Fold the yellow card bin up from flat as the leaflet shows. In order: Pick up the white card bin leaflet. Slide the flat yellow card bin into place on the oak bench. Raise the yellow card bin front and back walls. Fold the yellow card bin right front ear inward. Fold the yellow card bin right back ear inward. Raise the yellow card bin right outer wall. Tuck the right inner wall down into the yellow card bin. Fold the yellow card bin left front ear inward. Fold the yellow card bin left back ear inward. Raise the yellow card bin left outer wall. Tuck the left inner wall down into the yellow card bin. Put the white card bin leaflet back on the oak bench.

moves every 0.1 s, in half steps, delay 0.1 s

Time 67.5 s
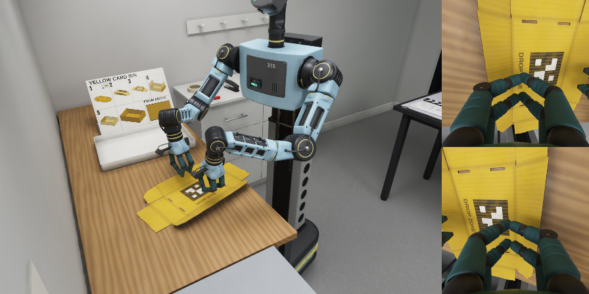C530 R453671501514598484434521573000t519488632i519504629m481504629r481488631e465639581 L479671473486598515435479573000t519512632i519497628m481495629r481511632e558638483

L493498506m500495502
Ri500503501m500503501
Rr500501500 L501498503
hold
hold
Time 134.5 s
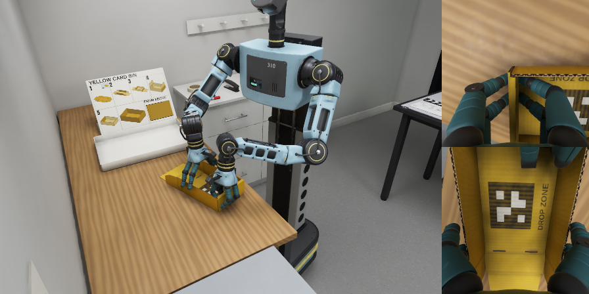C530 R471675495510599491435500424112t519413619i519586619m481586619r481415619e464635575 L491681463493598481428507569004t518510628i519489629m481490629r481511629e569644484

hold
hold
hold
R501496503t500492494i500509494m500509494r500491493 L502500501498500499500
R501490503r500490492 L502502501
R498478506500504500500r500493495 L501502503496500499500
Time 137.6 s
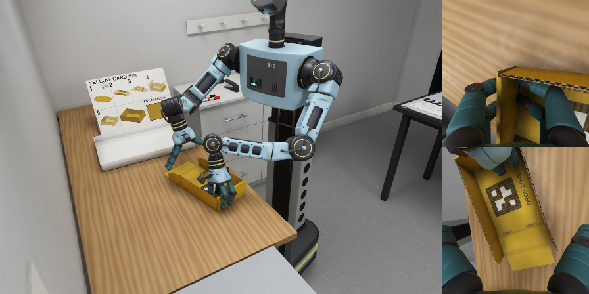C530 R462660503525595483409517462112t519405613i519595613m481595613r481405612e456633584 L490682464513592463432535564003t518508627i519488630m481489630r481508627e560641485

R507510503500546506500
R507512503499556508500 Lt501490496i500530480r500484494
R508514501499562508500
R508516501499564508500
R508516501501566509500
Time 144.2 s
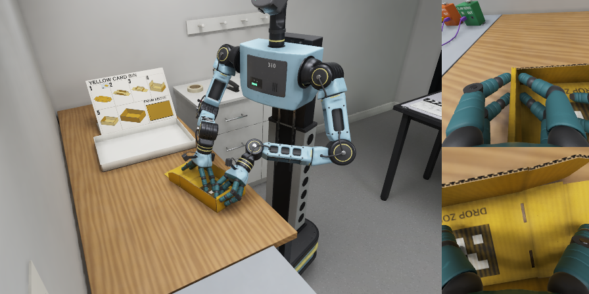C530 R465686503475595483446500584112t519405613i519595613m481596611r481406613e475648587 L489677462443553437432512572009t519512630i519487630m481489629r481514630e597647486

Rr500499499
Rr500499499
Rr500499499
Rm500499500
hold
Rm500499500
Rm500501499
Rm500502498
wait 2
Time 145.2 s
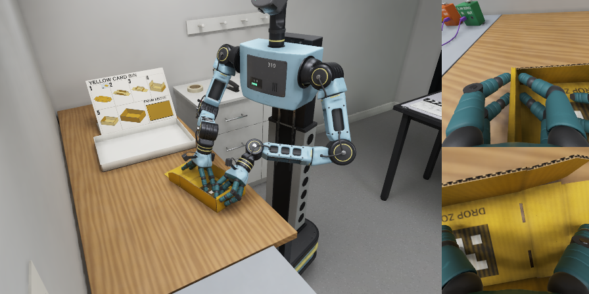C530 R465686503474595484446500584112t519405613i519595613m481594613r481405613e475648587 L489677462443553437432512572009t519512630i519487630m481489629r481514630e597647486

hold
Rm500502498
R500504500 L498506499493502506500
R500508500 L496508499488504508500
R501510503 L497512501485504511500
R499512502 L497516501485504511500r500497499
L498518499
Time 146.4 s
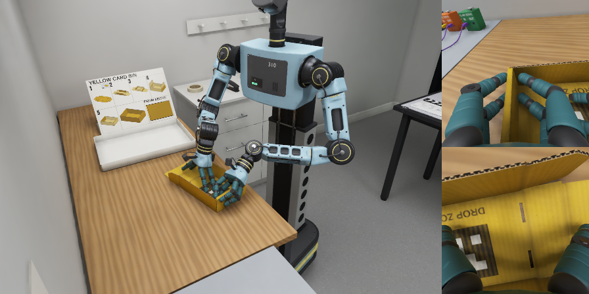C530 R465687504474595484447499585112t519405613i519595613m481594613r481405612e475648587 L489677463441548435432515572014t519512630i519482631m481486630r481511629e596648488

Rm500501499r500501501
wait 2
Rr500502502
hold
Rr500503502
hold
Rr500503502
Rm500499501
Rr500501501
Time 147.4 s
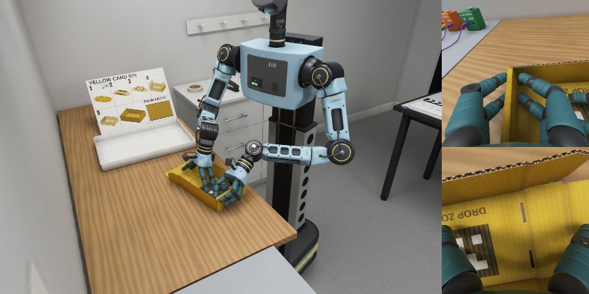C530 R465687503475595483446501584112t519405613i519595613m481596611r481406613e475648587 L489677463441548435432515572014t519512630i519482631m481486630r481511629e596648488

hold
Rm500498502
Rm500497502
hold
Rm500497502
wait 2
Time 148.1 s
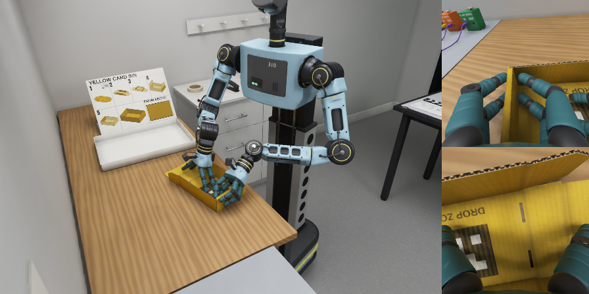C530 R465687504474595484447499585112t519405613i519595613m481594613r481405612e475648587 L489677463441548435432515572014t519512630i519482631m481486630r481511629e596648488

Rm500499501
hold
Rr500503503
hold
Rr500504503
Lt500496498i500514495m500509497r500494498
Lt500489495i500524490m500519492r500484493
Lt500484491i500533482m500528484r500475485
Rm500497503 L501516496i500533482
Rm500496503 L501516496492506510500t500492495r500478486
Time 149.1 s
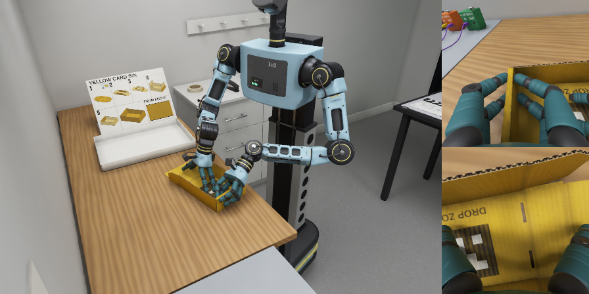C530 R465687503475595483446501584112t519405613i519595613m481596612r481406613e475648587 L489677463442548435432515571004t519504626i519484631m481488629r481508628e596648488

Lt500492496m500526485r500478487
hold
Rm500496503r500502501
hold
Rr500501501
Lt500493496i500530484m500524486r500480488
Lt500497499i500523489m500518491r500486493
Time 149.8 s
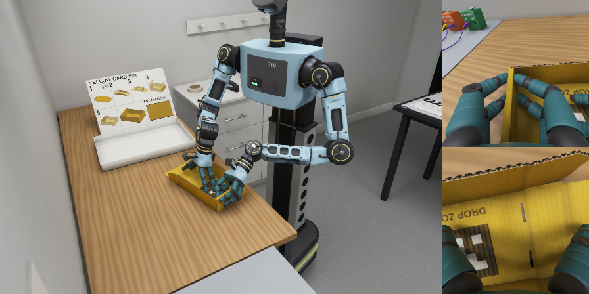C530 R465687504474595484447500585112t519405613i519595613m481594613r481405612e475648587 L489677463442548434431515571003t519504626i519484631m481488629r481508628e596648488

L499518497t500501501i500518493m500513495r500491496
Lt500503501i500515494m500510496r500494497
Rm500498502 L499520497t500504501i500512495m500507497r500496498
Lt500504502i500511496m500506498r500498499
Rr500503503 Lt500503502i500510497m500505498r500499500
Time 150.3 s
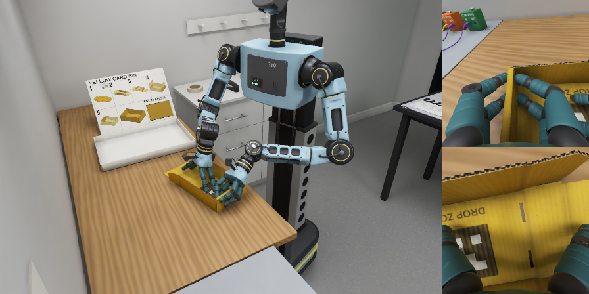C530 R465687504474595484447500585112t519405613i519595613m481595612r481405612e475648587 L489677463442548434431515571009t519508628i519483631m481487630r481509628e596648489

Lt500502501i500509497m500504498
R499502497500500500500 L499502497500500500500t500502501m500504499r500499500
Rr500504503 Lt500501500r500499500
Rm500496503
hold
Lr500499499
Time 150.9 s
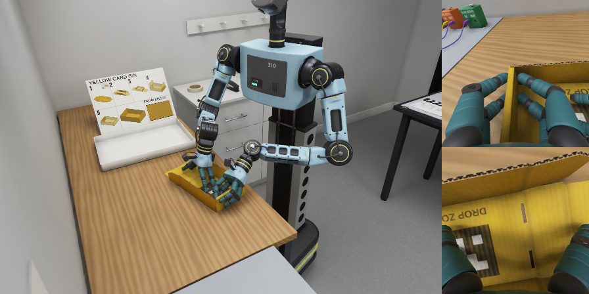C530 R465686503475595484447500585112t519405613i519595613m481595612r481407614e475648587 L489677463444550434431515570011t519511629i519484631m481487630r481510629e595649489

Rr500501501 Li500507498
L498510499494506509500t500501501m500503499r500499500
Rr500501500 L498518499490510513500r500499500
Rm500499501r500501501 L500520500490512513500i500507498m500502499r500499500e524500509
L501520498r500501500
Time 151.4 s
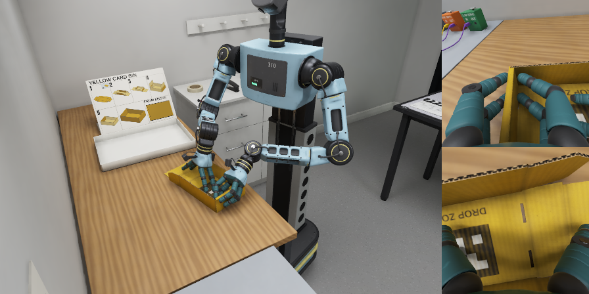C530 R465686503474595484447500585112t519405613i519595613m481593614r481407614e475647587 L488677463441546434431515571013t519512630i519482631m481486630r481510629e596649489

L501520496494508510500i500508497r500501500
Rm500499501
Rm500499501r500501501
hold
Rm500499501
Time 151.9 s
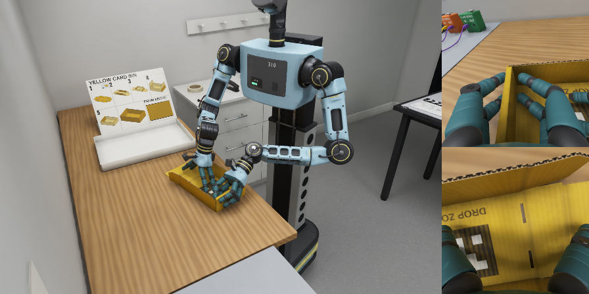C530 R465686504474595484447500585112t519405613i519595613m481594613r481406613e475648587 L488678463441546434432515572015t519512630i519480631m481485630r481511629e596649490

hold
Rr500501501
Rm500499501
L503514493
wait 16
Rm500499500
hold
hold
Rm500501499
Rm500502498
R499500497498498499500t500507505i500493505m500493505r500508506 L502514494494508509500t500498499i500512496m500508497r500497499
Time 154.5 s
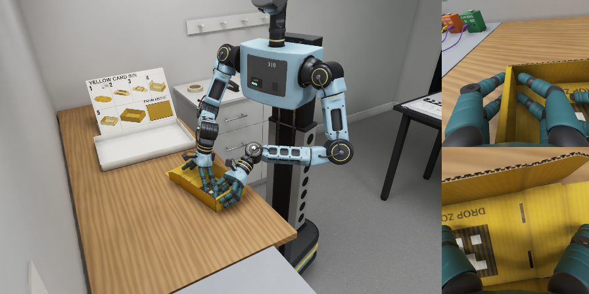C530 R465686504474595484447500585112t519405613i519595613m481593614r481405612e475648587 L488678463441546434432515571015t519512630i519480631m481485630r481511629e596649491

R492476503494496493500t500514509i500486509m500487509r500514510 L499510497490506503500t500492496i500523491m500518493r500487494
R485448511487492484500m500487509 L497508501488506497500t500485492i500533483m500528485r500478487
R465416523477488470500t500513508i500490506m500487508r500513508 L497506503488506497500t500486492i500534482m500528484r500478487
R448396533469484460500t500512508i500490506m500489506r500511506 Lt500490495
R428396541461480452500t500512508i500490507m500491506r500509506e458486569 Lt500491495r500477486
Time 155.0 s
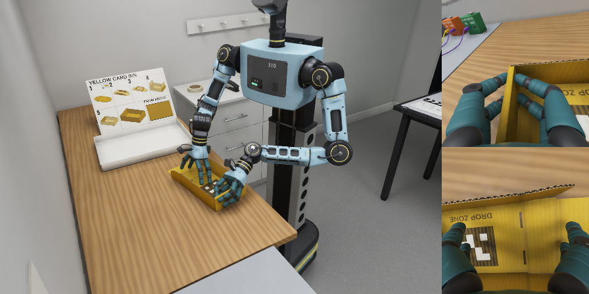C530 R461675506489596473444516581112t519424625i519579623m481578624r481421623e472647593 L488678463442545433433520571003t519505626i519485631m481490629r481509628e596650491

R418408545458478449500t500512507i500486508m500487508r500513508e461484566
R416426540461478452500t500512504i500487506m500489506r500511506
R422442536465482458500t500513502i500486504m500487504r500513504 Lr500476486
R438458527472486468500t500512500i500489501m500487501r500512502
R453470520478490474500t500510499i500488500m500487500r500513500
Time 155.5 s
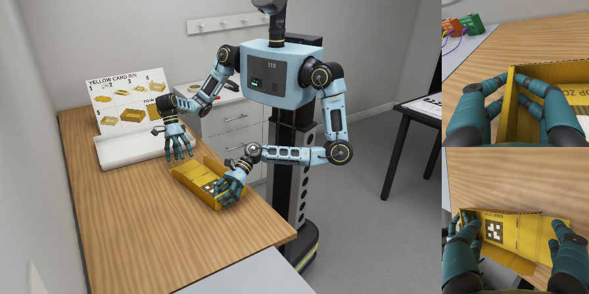C530 R447660513521584451444552565105t519441632i519562631m481563631r481436631e466645603 L488678463440545433434520572003t519505626i519485630m481490629r481509628e596649490

R473482513t500510500i500489500m500489500r500512500
R487492506t500510500i500489500m500489500r500511500
Rt500505500i500489500m500489500r500511500
Rt500504500i500496500m500496500r500505500
R502500501500500500500t500502500i500496500m500496500r500504500
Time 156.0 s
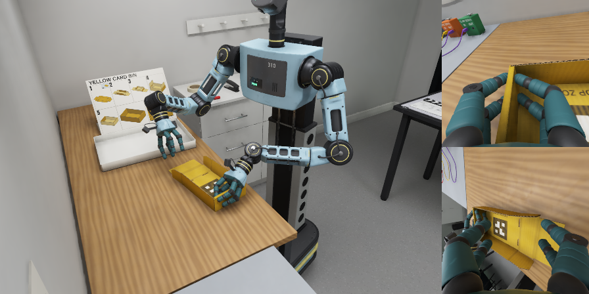C530 R442657515530578445447561559074t519456631i519546631m481546631r481454631e465644604 L488678464440545433434520572003t519505626i519485630m481490629r481509628e596649490

Rt500502500i500497500m500497500r500503500
R491506484496504499500
R475518454491510496500t500505500i500493500m500493500r500508500 L500506500493500502500
R460532426484514496500t500500499i500500499m500499500r500501500 L500506500491500501500
R456546414483518495500t500499500i500501500 L499506502489500500500
R464562417484516496500t500498500i500502500
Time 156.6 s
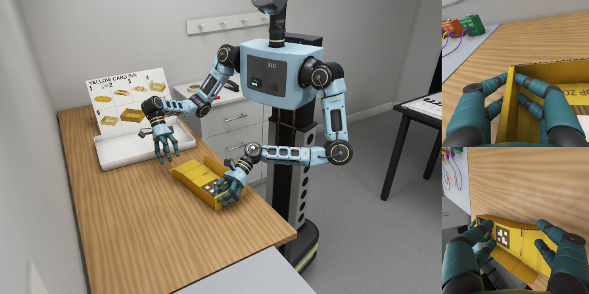C530 R437662505529573438452567557068t519458631i519542631m481542631r481458631e465644598 L488678463441544433434521572003t519505626i519485630m481490629r481510628e596649491

R475578426486512497500
R499574452492506499500 L499506502493500502500m500523486
R529550486497502497500
R554524517501498496500 Li500531482
R566510534504498495500 Lt500492496
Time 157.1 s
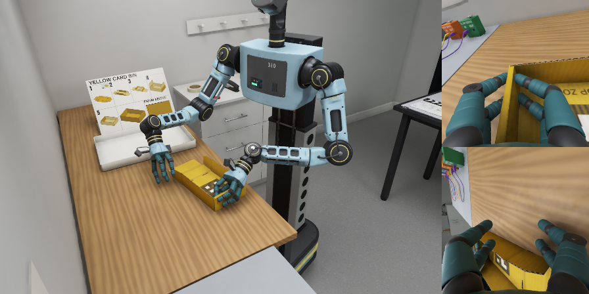C530 R438673497528569434457571556070t519457631i519543631m481542631r481457631e469646593 L488678463441544433435522572003t519505626i519485631m481490629r481510628e596649491

R569504531507498494500
R571502517509498493500
R568500492513500494500
R563498466513500494500 Lm500523487
R553496446514502497500
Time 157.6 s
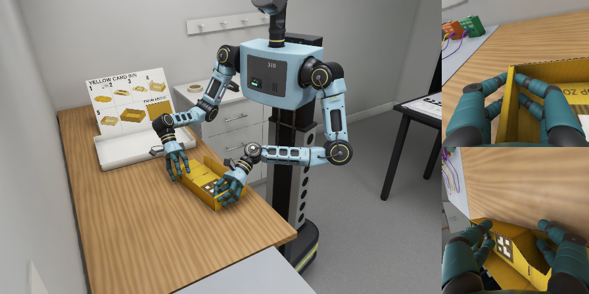C530 R452674499531573439459568561070t519457631i519543631m481545631r481457631e474649596 L488678464441544433435522572003t519505626i519485631m481490629r481510628e596649491

R547494435511504498500
R542494431511506498500m500496500
R540494430509506499500m500495500
R533494442509504499500m500494500
R520496465
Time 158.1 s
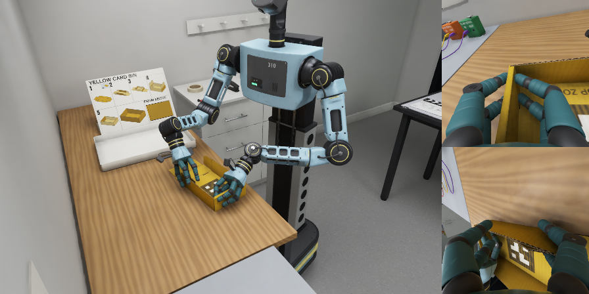C530 R460673486531577444462564567070t519457631i519543631m481545631r481457631e475647586 L488678464441544433435522572003t519505626i519485631m481491629r481510628e596649491

R501496498500500500500m500496500
R484498530498496499500
R465498562494492498500
R453500587493486495500m500500501 Lm500522487
R452502606491482494500
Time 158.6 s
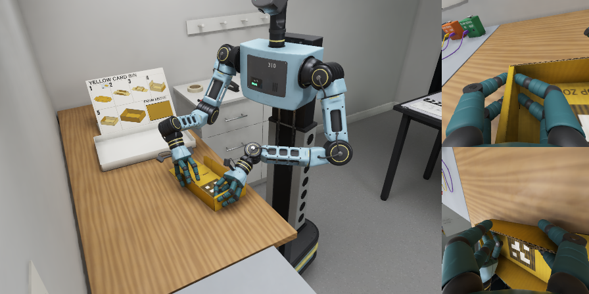C530 R457673491533576444461565565070t519457631i519543631m481540631r481457631e474647587 L488678464441544433435522572003t519505626i519485631m481491629r481510628e596649491

R467504618491480494500m500501500
R491504621493482495500m500502500
R516502622493486495500
R538500618e529510608
R552500615498494495500 Lr500475485
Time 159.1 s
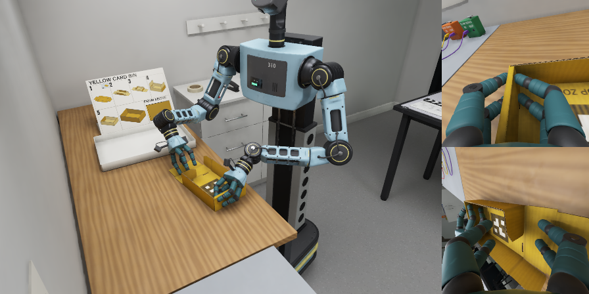C530 R455673513541572444456569557070t519457631i519543631m481542631r481457631e474649603 L488678464441544433435523572003t519505626i519485631m481491629r481510628e596649491

R565500609
R575500605500498496500
R585502596499498497500
R594504584
R605508556
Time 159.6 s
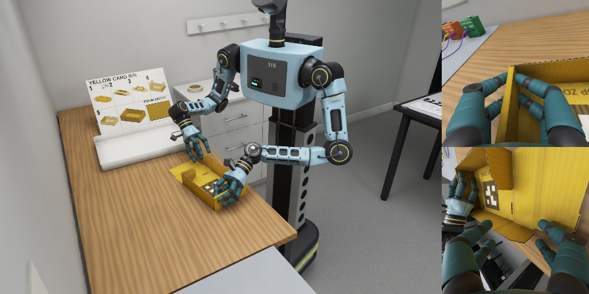C530 R472673536542571444456571556070t519457631i519543631m481542631r481457631e490649630 L488678464441544433435523572003t519505626i519485631m481491629r481510628e596649491

R611508518
R586508482
R535504456
R485502445501498498500
R454502441501496498500
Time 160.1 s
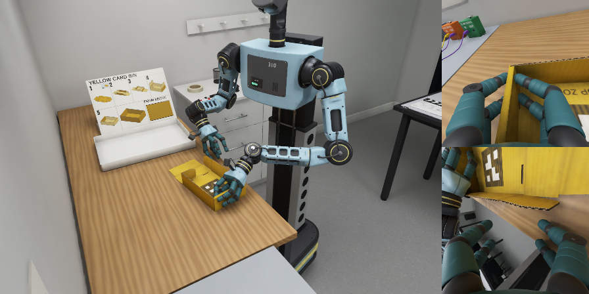C530 R485675534543571444456571556070t519457631i519543631m481542631r481457631e496650631 L488678464441544433435523572003t519505626i519485631m481491629r481510628e596649491

R452500441500494500500
R465498435501490503500
R489496434504488506500
R517494434506488507500
R540494436506488507500
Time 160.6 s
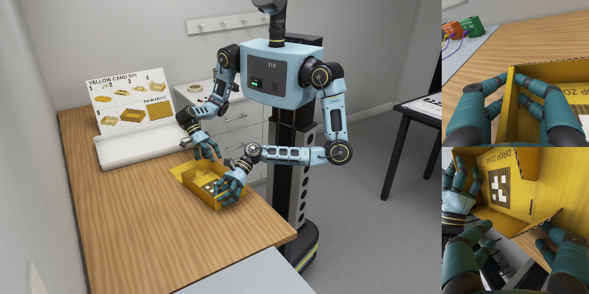C530 R480674521546573449452568554072t519457631i519545631m481542631r481457631e486653616 L488678464441544433435523572003t519505626i519485631m481491629r481510628e596649491

R554492439506488507500
R559492443506490507500i500496500
R560490444506490507500i500495500
R550494455504492506500i500495500 Li500531481
R532496474i500495501
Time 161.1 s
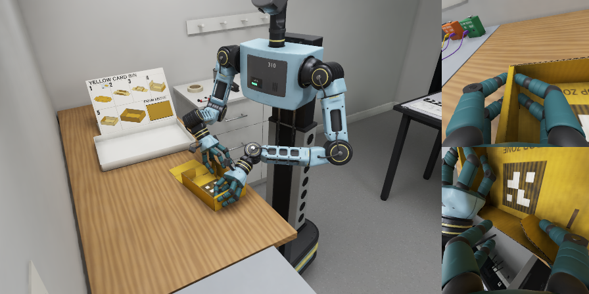C530 R491673509546577457444563554071t519457631i519544631m481544631r481457631e485653602 L488678463441544433435523572003t519505626i519485631m481491629r481510628e596649491

R503498497499500502500i500496500m500499500
R475498525496504499500
R455496543497508497500
R443494553495510496500i500500501
R442490555496510494500
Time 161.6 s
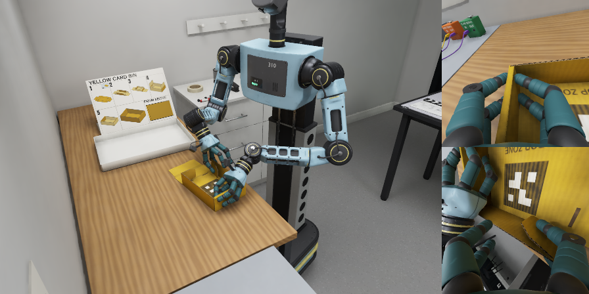C530 R488673511545577455446564554067t519457631i519540631m481543631r481457631e485653605 L488678463441544432434523572003t519505626i519485631m481491629r481510628e596649491

R443486553495512496500i500502500
R455486545497510497500
R472492528i500502499
hold
Ri500501500
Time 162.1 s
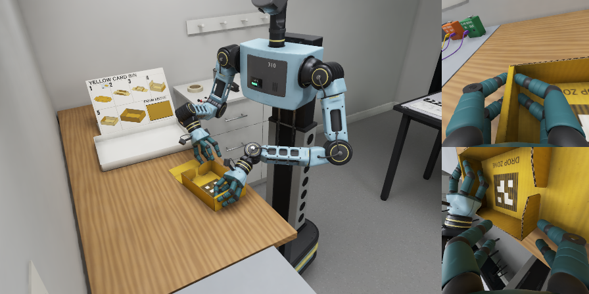C530 R478670520544574449451567556069t519457631i519542631m481543631r481457631e484652614 L488678463441544432435523572003t519505626i519485631m481491629r481510628e596649491

hold
hold
R477496510500504500500t500510500i500490500m500491500r500509500
R451494520502506501500t500512500i500488500m500488500r500512500
R420496535502508501500t500512500i500488500m500488500r500512500
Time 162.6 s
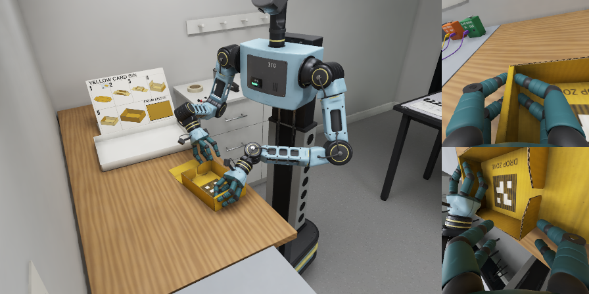C530 R475670522543574449452567557056t519464631i519536631m481537631r481463631e483652615 L488678463441544432434523572003t519505626i519485631m481491629r481510628e596649491

R400504547503508503500t500512500i500488500m500488500r500512500
R388514555t500512500i500488500m500488500r500512500
R389522558503504503500t500512500i500488500m500487500r500512500
R399526555t500512500i500488500m500487500r500513500 Lm500521488
R414526550t500511500i500488500m500487500r500513500 Lt500493497
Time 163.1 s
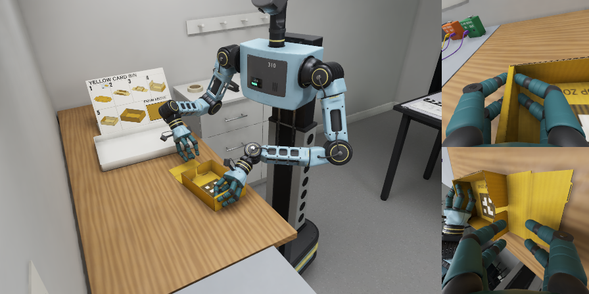C530 R454673532540576449453565560021t519482631i519520631m481519631r481480631e477648620 L488678463441544432435523572003t519505626i519485631m481491629r481510628e596649491

R433520540t500504498i500495498m500494498r500506498
R450516530t500510496i500484494m500484494r500516494
R470510516t500503499i500496498m500495498r500505498 Lr500474484
Rt500508497i500487495m500487495r500513495
Rt500512495i500483492m500482491r500518491
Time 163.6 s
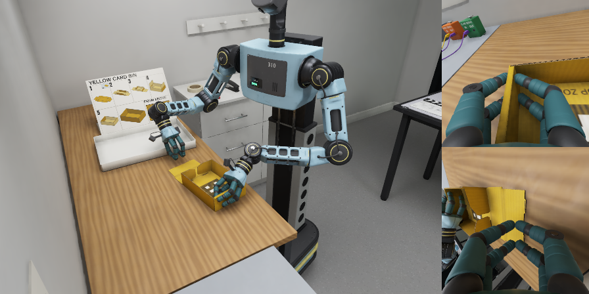C530 R443676538540576449453565560000t519492629i519507628m481507629r481493629e473646621 L488678463441544432435523572004t519505627i519485631m481491629r481510628e596649491

Rt500498501i500502501m500500501r500499501
Rt500503499i500495498m500493497r500507497
Rt500498502i500502502m500501501r500499501
R503512499t500503499i500495498m500494497r500506497
R504534495t500506497i500490496m500489495r500511495
R505546493t500498501i500504502m500504502r500497502
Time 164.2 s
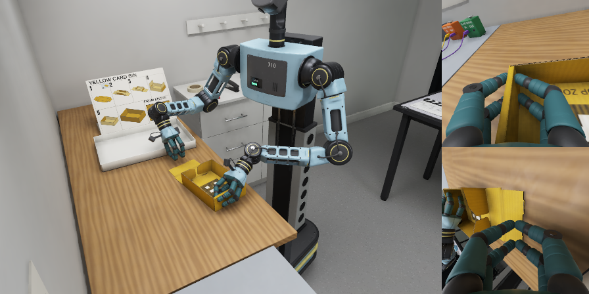C530 R443678538540576449453565560000t519493629i519505628m481506629r481494629e474647621 L488678463441544432435523572004t519505627i519485631m481491629r481510628e596649491

R504540495t500497502
R504524495m500504502
R507508492
R511502489 Lm501521488
R514502486i500502501m500503501 Lm501521488
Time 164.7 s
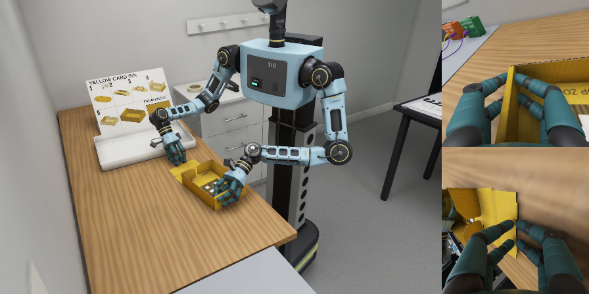C530 R444683537540576449453565560002t519490631i519509630m481508630r481490631e475647620 L488678463441544432435523572004t519505627i519485631m481491629r481510628e596649491

R514500486 Lm501521488
R514500486i500503502 Lm501521488
R515498484502500501500m500503501 Lm501521488
R515496484505500504500m500502501 Lm501521488r501474484
R515492484507500505500 Lm501521488r501474484
